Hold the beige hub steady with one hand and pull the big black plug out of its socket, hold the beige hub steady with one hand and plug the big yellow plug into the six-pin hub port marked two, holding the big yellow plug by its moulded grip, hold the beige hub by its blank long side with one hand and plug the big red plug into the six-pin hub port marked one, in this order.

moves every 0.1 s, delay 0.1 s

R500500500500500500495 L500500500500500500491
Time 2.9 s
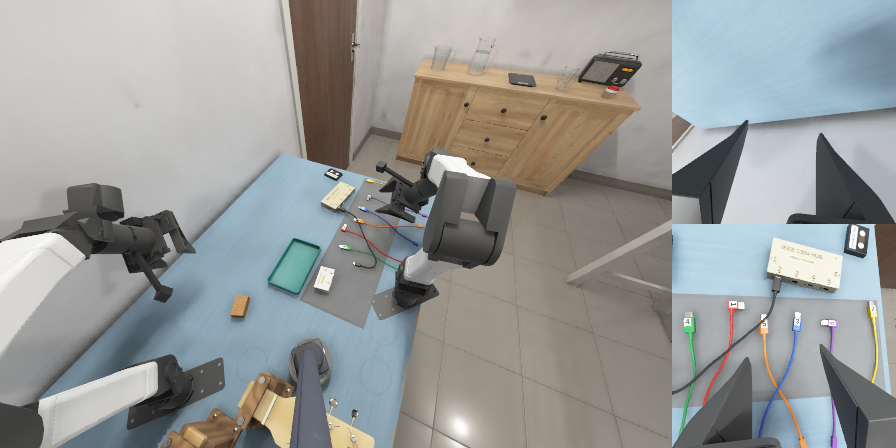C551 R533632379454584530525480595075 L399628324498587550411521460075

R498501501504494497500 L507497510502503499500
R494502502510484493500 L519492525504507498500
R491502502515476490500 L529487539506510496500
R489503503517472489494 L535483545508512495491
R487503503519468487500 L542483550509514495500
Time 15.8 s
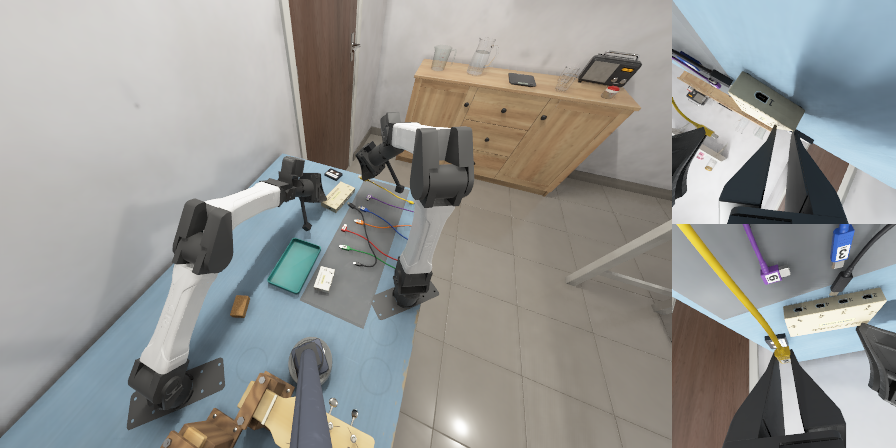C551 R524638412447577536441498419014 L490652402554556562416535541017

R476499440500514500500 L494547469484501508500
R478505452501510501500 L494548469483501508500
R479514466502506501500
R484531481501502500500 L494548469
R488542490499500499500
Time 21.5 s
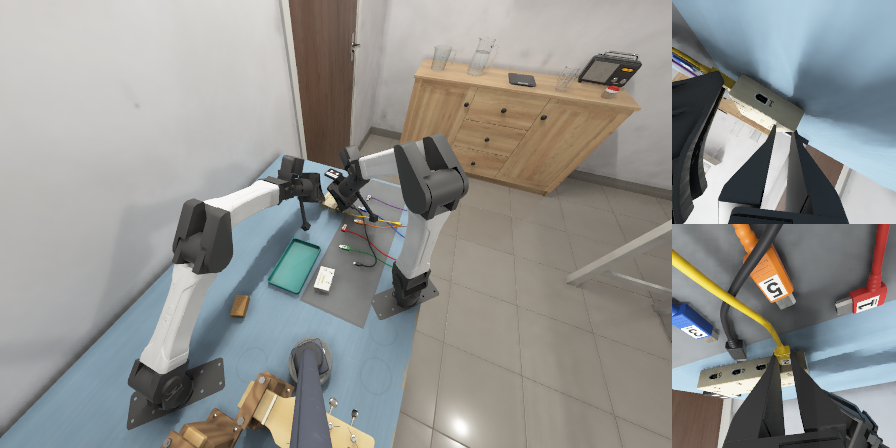C551 R505657392456586525444496418014 L488653401552560561415534539018

R499498500499500499500 L495558465482502508500
R508504489494502495500 L492559463
R515508482490503492500
R514507483491502493500
R508506489494501496500 L491558463
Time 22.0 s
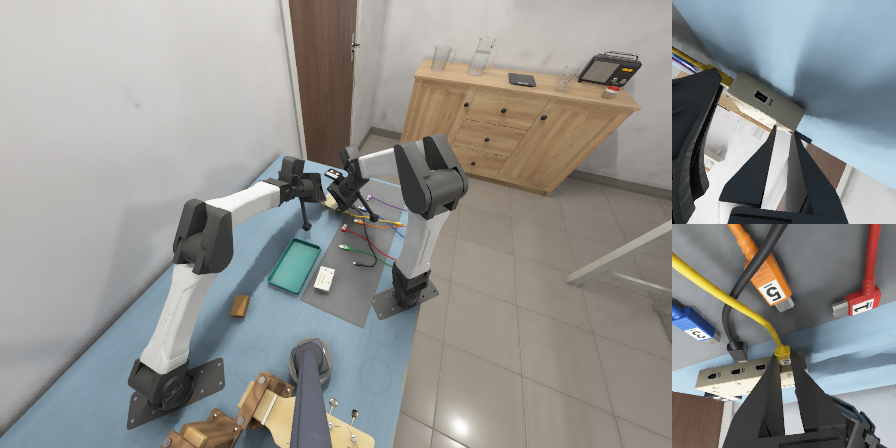C551 R507657391460588524442496419014 L489653402553557562415535540017

R500503496498500499500 L492554466482501509500
R495500502500499501500 L493550468483501508500
R495499504501500502500 L493550468
L493550468
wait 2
R480488520509494508500 L499552461481503507500
R461473538518489516500 L505562446475506508500
R436445557531484528500 L507601398456511513500
R412418572542481538500 L509637351438516518500
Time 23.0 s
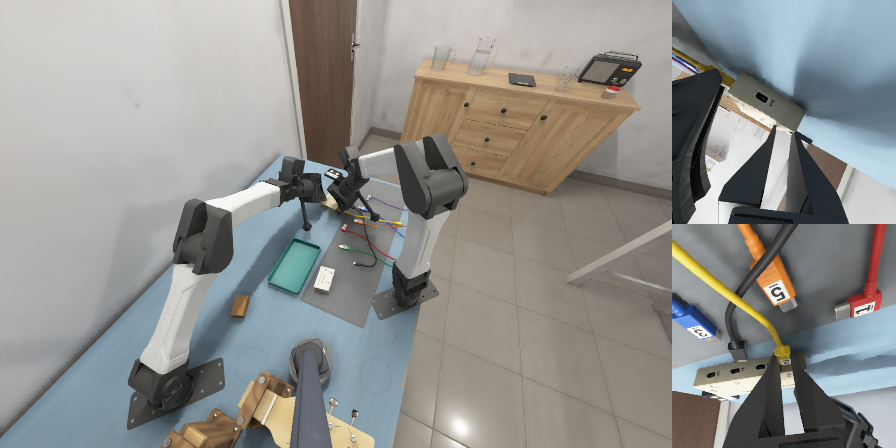C551 R505657391458587523446496416014 L489653401554558561416535541018

R407410575545481541500 L510642342435517518500
R414414570542482538500 L513633352439517516500
R444442549528489524500 L513596400458512511500
R475473527513496511500 L510560447477506507500
R492487512505499505500 L504555458481504507500
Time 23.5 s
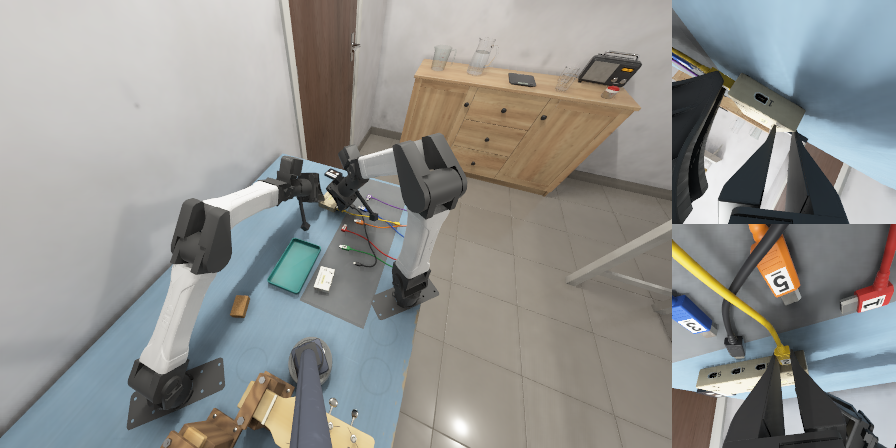C551 R504657392455586524447496415014 L488653401552559562415534539018

R504496502499501500500 L498559459479503509500
R513503492495502496500 L495560458478503509500
R518508483491503493500
R516508485
R511506489493502496500
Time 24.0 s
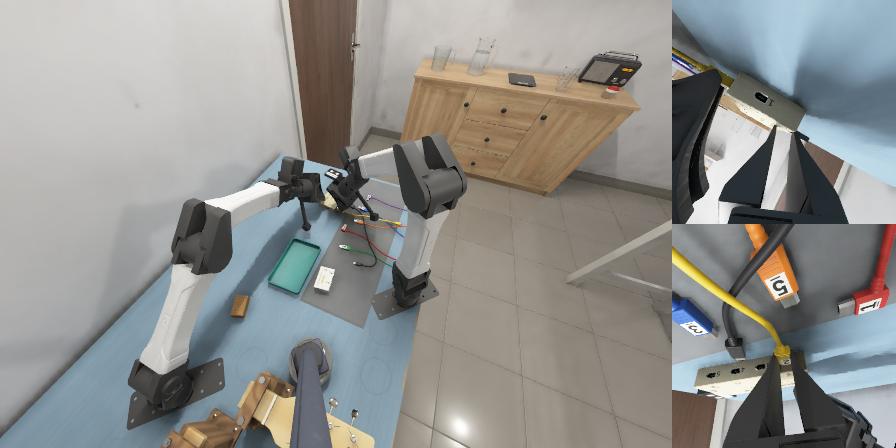C551 R506657392457587524446496416014 L488653402552557564414533539017

R503503496497501499500 L496556461480503508500
R498499502500500501500 L497552463481503508500
R497499503500500501500 L497552463
L497552463
R498499504
hold
R493496507502499503500 L501552461480504507500
R472480525512494512500 L517553446477509504500
R451464543521489520500 L534554431474514501500
R448461546522489522500 L536555429473515500500
R448460546522490522500 L536555429
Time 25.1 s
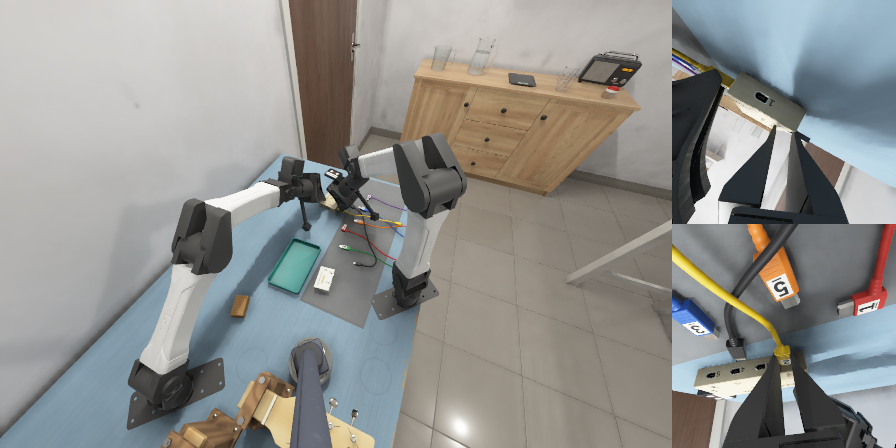C551 R505657392456587523448496415014 L489652402553557563415534540018

hold
hold
R412420564539480536500 L553591371452524503500
R381384578552471548500 L566619321433531504500
R377378579554471550500 L567624312430532505500
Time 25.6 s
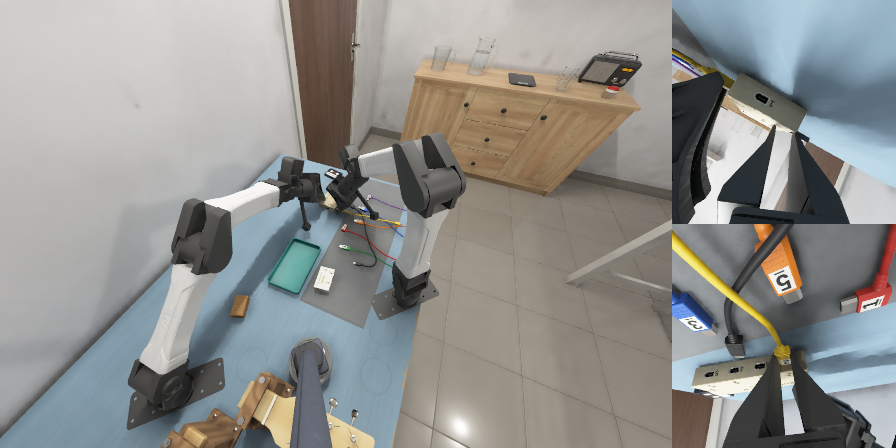C551 R503656393454586523450496413014 L489653401553558562415535540019

R385383575551473547500 L565616324435530504500
R416418558537482534500 L557586374454523501500
R439446545526488524500 L549559417470517500500
R442450543524489523500 L548555423472517499500
R441450543 L548556421
